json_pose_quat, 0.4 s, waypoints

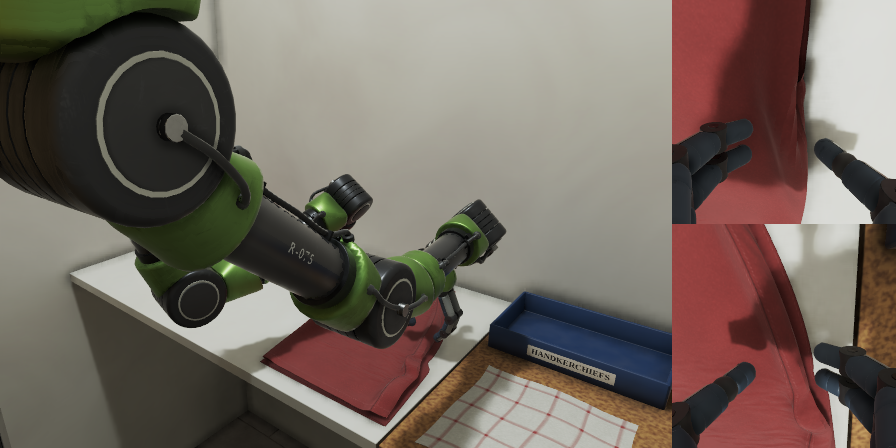R 627 116 55, -2 6 -100, 37 -93 -6, 47, tips 0 -32 145, 12 32 146, -12 32 146. L 544 328 53, 11 -3 -99, -37 93 -7, 49, tips 0 33 145, 12 -33 146, -12 -33 146. Base. Camera 48 -574 588, 46 82 -34, 87 -49 -1
{"right": {"position": [0.627, 0.116, 0.055], "rotation": [0.032, -0.981, -0.191, 0.005], "gripper": 0.047, "thumb": [0.000, -0.032, 0.145], "index": [0.012, 0.032, 0.146], "middle": [-0.012, 0.032, 0.146]}, "left": {"position": [0.544, 0.328, 0.053], "rotation": [0.052, -0.188, 0.980, -0.028], "gripper": 0.049, "thumb": [0.000, 0.033, 0.145], "index": [0.012, -0.033, 0.146], "middle": [-0.012, -0.033, 0.146]}, "base": [0.000, 0.000, 0.000]}

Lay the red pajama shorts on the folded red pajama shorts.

{"right": {"position": [0.631, 0.114, 0.020], "rotation": [0.031, -0.979, -0.203, 0.004], "gripper": 0.046, "thumb": [0.000, -0.032, 0.146], "index": [0.012, 0.031, 0.146], "middle": [-0.012, 0.030, 0.147]}, "left": {"position": [0.544, 0.328, 0.019], "rotation": [0.026, -0.187, 0.981, -0.039], "gripper": 0.045, "thumb": [0.000, 0.032, 0.146], "index": [0.012, -0.031, 0.147], "middle": [-0.012, -0.031, 0.147]}}
